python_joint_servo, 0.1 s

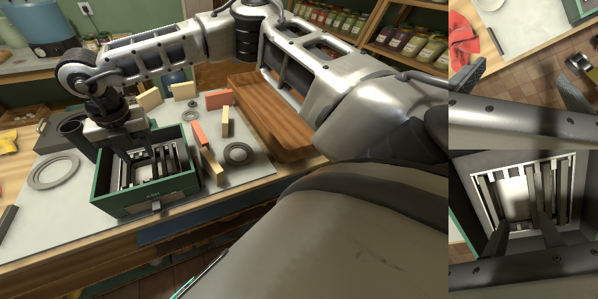R joints 97 20 -100 94 -84 82 -91, 438 -35 145, 0 0 -100, -27 -96 0, 46. L joints -18 139 28 119 121 -60 166, 407 238 289, 26 0 -97, -84 -50 -22, 110. Torso joints 403. Base. Head -38 50. Camera 100 -48 472, 50 -40 -76, -62 -78 0
right.servo_j([1.699, 0.340, -1.744, 1.633, -1.458, 1.432, -1.591])
right.gripper.move(0.046)
left.servo_j([-0.308, 2.422, 0.491, 2.079, 2.114, -1.055, 2.903])
left.gripper.move(0.110)
torso.move(0.403)
base.move(0.000, 0.000, 0.000)
head.move(-0.672, 0.871)

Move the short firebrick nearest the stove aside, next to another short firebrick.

right.servo_j([1.734, 0.507, -1.747, 1.825, -1.457, 1.440, -1.611])
left.servo_j([-0.308, 2.422, 0.490, 2.080, 2.112, -1.053, 2.904])
